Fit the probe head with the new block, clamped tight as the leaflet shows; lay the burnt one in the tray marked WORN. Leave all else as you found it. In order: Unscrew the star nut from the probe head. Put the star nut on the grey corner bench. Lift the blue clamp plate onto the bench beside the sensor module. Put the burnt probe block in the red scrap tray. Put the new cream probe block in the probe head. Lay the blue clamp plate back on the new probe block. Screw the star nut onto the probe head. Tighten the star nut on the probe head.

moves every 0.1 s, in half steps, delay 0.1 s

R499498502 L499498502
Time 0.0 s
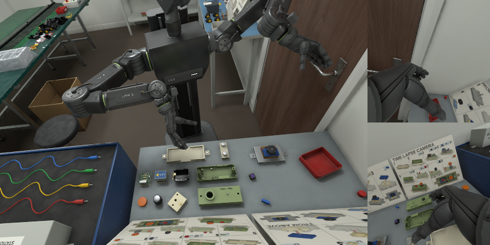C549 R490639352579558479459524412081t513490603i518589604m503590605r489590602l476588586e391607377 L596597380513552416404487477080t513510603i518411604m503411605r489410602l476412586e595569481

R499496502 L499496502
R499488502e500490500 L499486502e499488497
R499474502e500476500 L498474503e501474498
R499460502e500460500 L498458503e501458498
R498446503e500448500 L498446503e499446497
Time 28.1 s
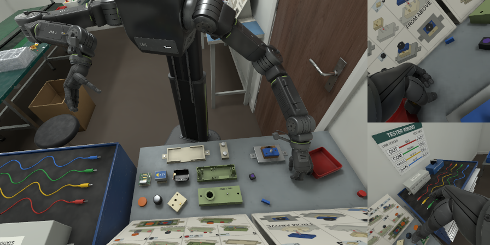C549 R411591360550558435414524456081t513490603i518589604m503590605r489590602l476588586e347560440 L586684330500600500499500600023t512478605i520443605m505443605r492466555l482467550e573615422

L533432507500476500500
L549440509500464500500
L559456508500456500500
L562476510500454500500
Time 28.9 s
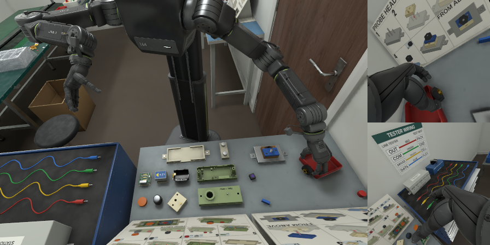C549 R411591360550558435414524456081t513490603i518589604m503590605r489590602l476588586e347560440 L599672332499600500466500594054t512494605i520427605m505427605r492466555l482467550e574614425

hold
hold
hold
hold
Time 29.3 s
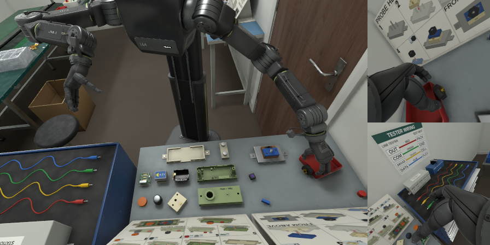C549 R411591360550558435414524456081t513490603i518589604m503590605r489590602l476588586e347560440 L601674332500600500461500592054t512494605i520427605m505427605r492466555l482467550e573615425

Lt501502500i500498500m500502500
Lt500506500i498493500m499517494
Lt500511500i495488500m499531479
Lt500514499i494487499m500532465
Lt500511499i495491498m501520465
hold
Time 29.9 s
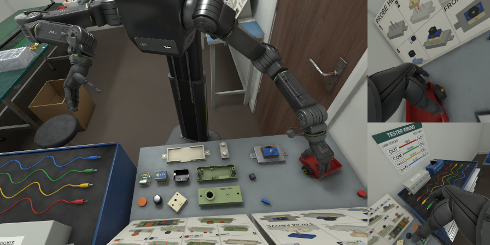C549 R411591360550558435414524456081t513490603i518589604m503590605r489590602l476588586e347560440 L601674332500600500461500592056t512504605i516415605m504456586r492466555l482467550e573615425

Lm500501491
Lm500500497
Lt500495501i500502501
L499502502t500489501i500507501
L499506502499498497500t500485501i500511502
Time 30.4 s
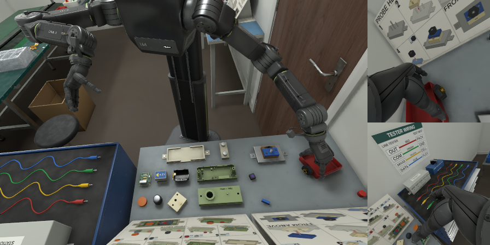C549 R411591360550558435414524456081t513490603i518589604m503590605r489590602l476588586e347560440 L601674332500600500461500592060t513509604i513411604m505463563r492466555l482467550e573615425

L496510502499496497500t500488500i500511501
L494514501t500495500i500511500
L494518501t500497500i500504500
L497520501500498500500i500504500
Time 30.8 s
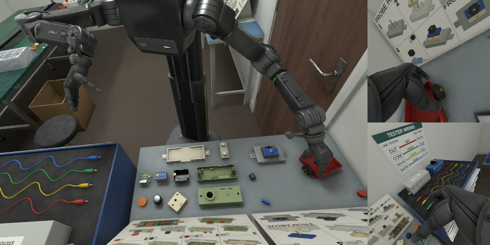C549 R411591360549558435414524456081t513490603i518589604m503590605r489590602l476588586e347560440 L601675332501600500460500592038t513495604i513424606m505463563r492466555l482467550e572616424

L499520502t500494500i500502500m500500499
L501522503t499500500i499500500
L498520503t500497500i500503500
L498518503t500502500i500501500
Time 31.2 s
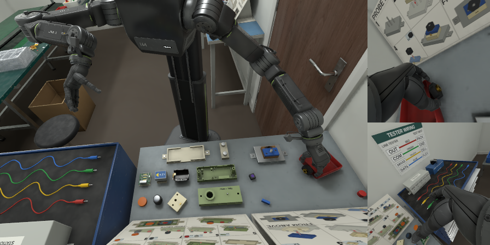C549 R411591360550558435414524456081t513490603i518589604m503590605r489590602l476588586e347560440 L600679332501600500459500591033t513491605i513428606m505463562r492466555l482467550e571617423

L499514502i500501500
L499512502
hold
hold
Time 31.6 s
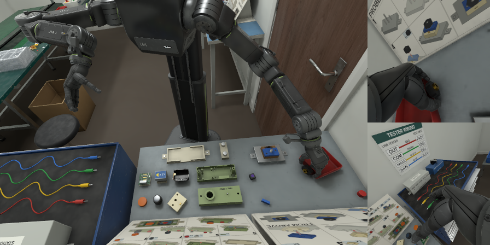C549 R411591360550558435414524456081t513490603i518589604m503590605r489590602l476588586e347560440 L600682332500600500459500591034t513493605i513429606m505463562r492466555l482467550e570618423

hold
hold
Lt500496500i500503500
Lt500490500i500509500
Lt500489500i500511500
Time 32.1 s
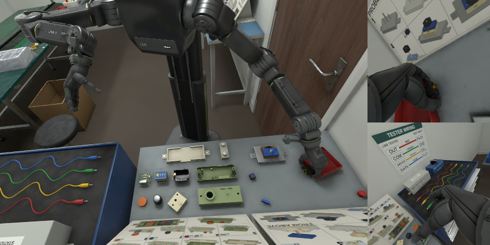C549 R411591360550558435414524456081t513490603i518589604m503590605r489590602l476588586e347560440 L600682332501600500459500591032t513492605i513430606m505463562r492466555l482467550e570618422

Lt500489500i500512500
Lt500491500i500506500
Lt501497499i501506499
Lt501490498i502512497m500500498r500500498l500500498
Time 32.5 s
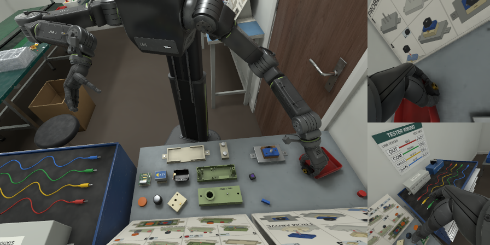C549 R411591360550558435414524456081t513490603i518589604m503590605r489590602l476588586e347560440 L600682332501600500459500591021t512484605i512437606m505463562r492466555l482467550e570618422

Lt501483495i502519494m500500497
L497496501499500497500i502517495r500500497l501500498
L491490499501502491500t502480495i502518495m500500497l501500498
L483484497504504482500t502480495r500500498
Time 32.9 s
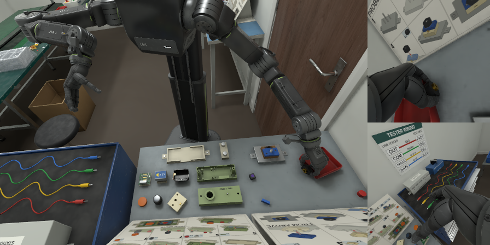C549 R411591360549558435414524456081t513490603i518589604m503590605r489590602l476588586e347560440 L600682332501600500459500591020t512485604i513440605m505463559r492466553l482467548e570618422

L477484495509508470500m500500497r500500498l500500498
L472486492512510462500
L470488491513512456500m500500498r500500498l500500498
L470490491513512454500m501500498r500500498
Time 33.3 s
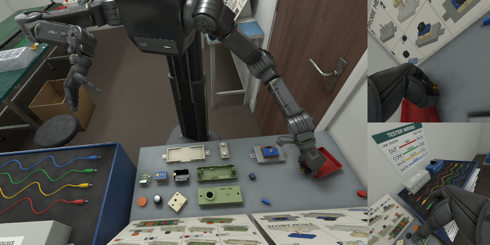C549 R411591360549558435414524456081t513490603i518589604m503590605r489590602l476588586e347560440 L597680331516599504463502593020t513484604i513440605m505463556r492466551l482467546e569620423

L470492491514514452500
L470494491514514452500m500500498r500499498l500499498
L468500492515514450500
L468504492515514450500
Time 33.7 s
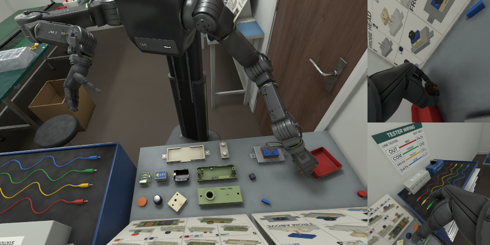C549 R411591360549558435414524456081t513490603i518589604m503590605r489590602l476588586e347560440 L594679329541591509471503596020t513484604i513440605m506463554r492466549l482467544e566622421

L466508490515512450500m500499499r500499499l500499499
L468510492514512452500
L468512492514514452500
L471514494513512456500
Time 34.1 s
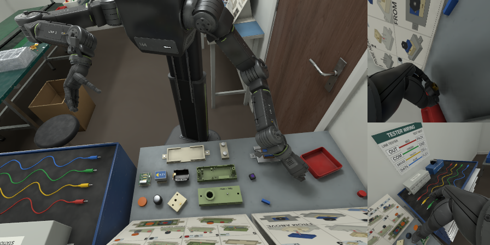C549 R411591360549558435414524456081t513490603i518589604m503590605r489590602l476588586e347560440 L589680328567574512479502598020t513484604i513440605m505462553r492465547l482465543e560626417

L475514494511510464500r499499499
L483514497507508474500
L489510498
L496508500
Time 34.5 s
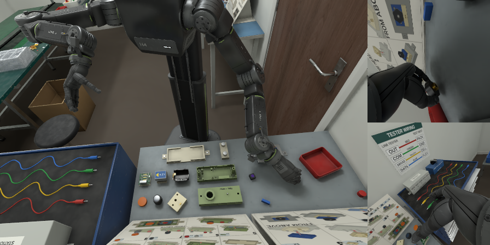C549 R411591360550558435414524456081t513490603i518589604m503590605r489590602l476588586e347560440 L586682327578561512484501599020t513484604i513440605m505462553r491464547l482465543e557628415

hold
hold
hold
hold
L501500503t501489498i501511498
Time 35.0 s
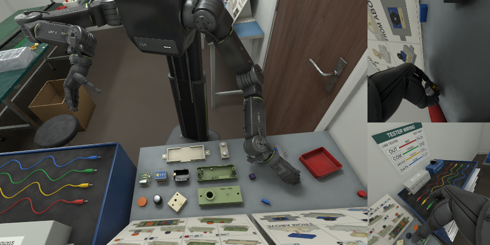C549 R411591360550558435414524456081t513490603i518589604m503590605r489590602l476588586e347560440 L586683326579560512485501599020t513484604i513440605m505462553r491464547l482465543e556629414

L501502503t500498500i500502500
Lt500501500i500499500
Lt500501500i500499500
Lt500502500i500498500
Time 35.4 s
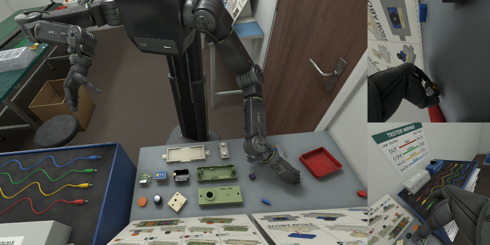C549 R411591360550558435414524456081t513490603i518589604m503590605r489590602l476588586e347560440 L586683326579560512484501599023t513486605i513438605m505462553r491464547l482465543e556629414

L501496503t500502500i500498500
L499482502t500507500i500492500m500501503r500501502l500500501
L498464503499500502500t500508500i500491500m500500505r500501503l500501502
L497440512498500511500t500506500m500500505r501503504l501502505
